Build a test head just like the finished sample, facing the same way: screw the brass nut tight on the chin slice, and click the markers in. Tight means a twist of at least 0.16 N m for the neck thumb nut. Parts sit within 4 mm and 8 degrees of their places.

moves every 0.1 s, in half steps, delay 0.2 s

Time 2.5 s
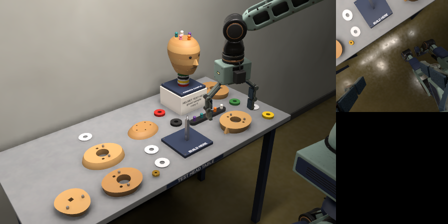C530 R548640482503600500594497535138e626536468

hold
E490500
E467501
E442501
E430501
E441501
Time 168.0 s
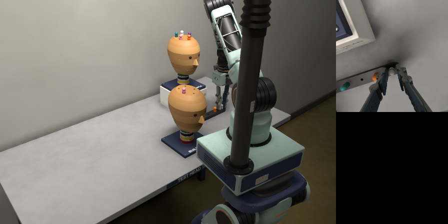C530 R565704613500600500583500556020e545572554

hold
hold
hold
hold
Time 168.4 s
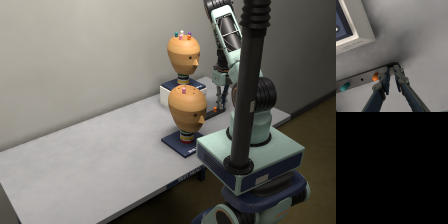C530 R565704613500600500583500556013e545572554

R499470499e492484485
R493438493e490466468
R479414476e487446447
R465406459e484434431
R454404447e483432418
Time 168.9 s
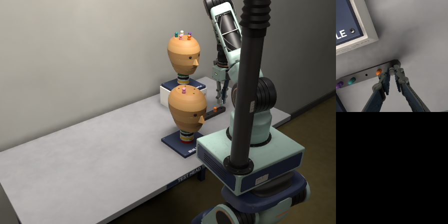C530 R563693611500600501583499556013e543565547

R449406441e487436412
R448410439e495442411
R445410439e503446411
R442410436e514450409
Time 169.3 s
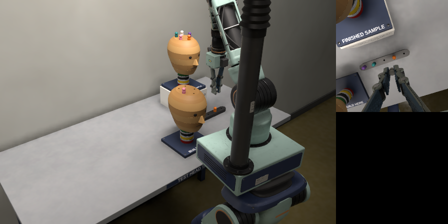C530 R554674600500600501583499556013e541553532

R444414435e524456411
R444414435e535462414
R441416432
R438424429
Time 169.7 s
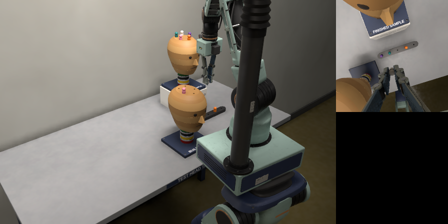C530 R542655586500600501583499556013e544542512

R434432422
R432448419
R432466419
R441486432
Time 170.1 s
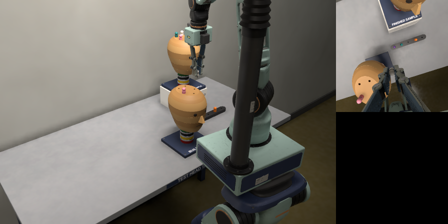C530 R528639570500600502583499556013e556536495

R457498450
R479504473
R492502491
hold
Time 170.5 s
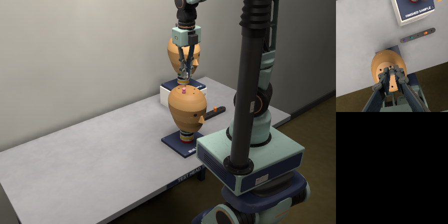C530 R517636557501600501583499556013e564535489

R500500500499500501500
hold
hold
R501518501
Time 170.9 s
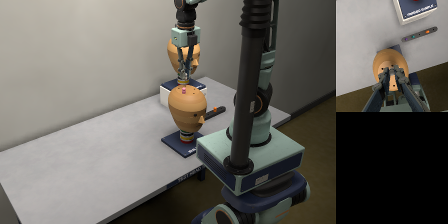C530 R516636556500600500583500556013e564535489

R501534501
R500534500
R500524500
R500512500
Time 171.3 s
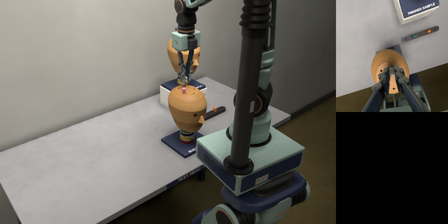C530 R516642557500600500583500556013e561535490

hold
hold
R500514500
R500524500
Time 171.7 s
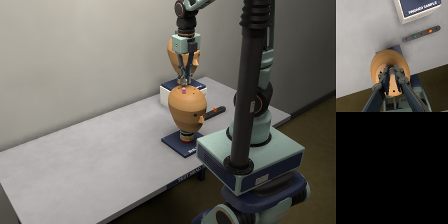C530 R516643557500600500583500556013e561535491

hold
R500514500
hold
hold
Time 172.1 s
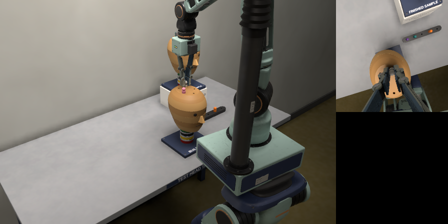C530 R516645557500600500583500556013e560535491

R500506497
R499500499500500500514
R500500500
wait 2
R500498500
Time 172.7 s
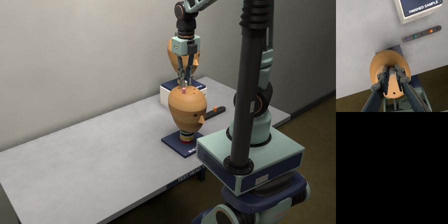C530 R516645557500600500583500556028e560535491

hold
hold
hold
R500474500
R501450504500502500500
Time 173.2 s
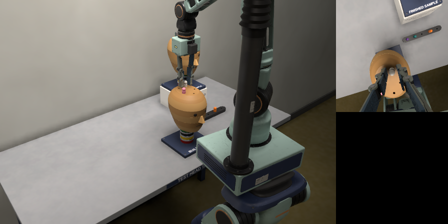C530 R516645557500600500583500556028e560535491

R510450523500510500500
R520468546499520499500
R535498565499530499500
R546524574500536500503
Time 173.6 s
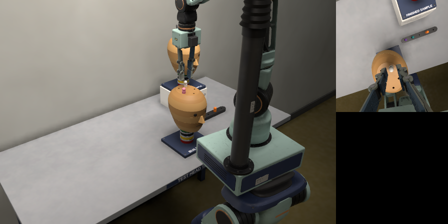C530 R517637559500600501585500553028e563535490

R556554571500536500500
R561578564500534500504
R559590557503532500500e441522557
R558594552503532500505e443528562
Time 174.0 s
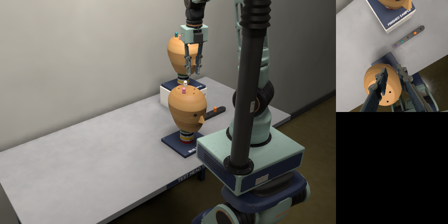C530 R527641574500600499595500531028e553537497

R558596552501532499500
R557594554501530499500
R554596556503530500500
R552596558503530500500
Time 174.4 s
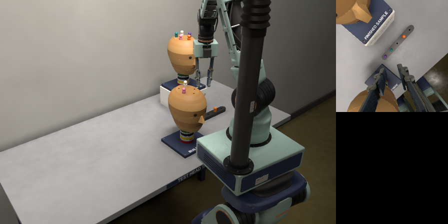C530 R540661586500600499600500507033e540543513

R548596559503528500500
R543592556503526500500
R533572546503522500500
R524554535503516500500
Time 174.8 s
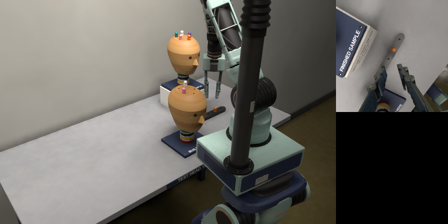C530 R551682598500600499599500484033e535556533

R509528519
hold
R499500501501500499500
R500500500
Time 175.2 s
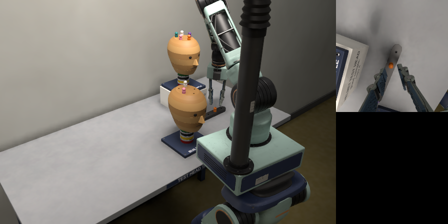C530 R557695606500600499596500473033e536565544

hold
R500502500
R499518501
R497536503500500500495
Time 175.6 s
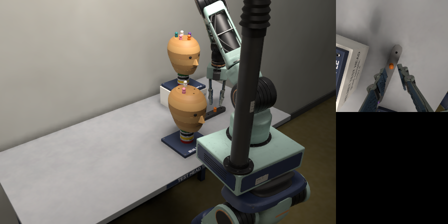C530 R557694606500600500596500473033e536565544

R497544503
R499540501
R500524500
hold
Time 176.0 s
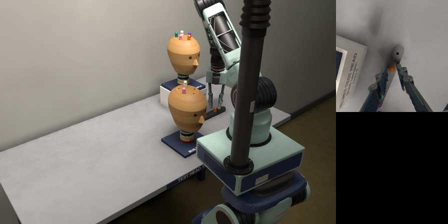C530 R556702606500600500596500473028e535570548

hold
R501500499500500500472
hold
R500500500
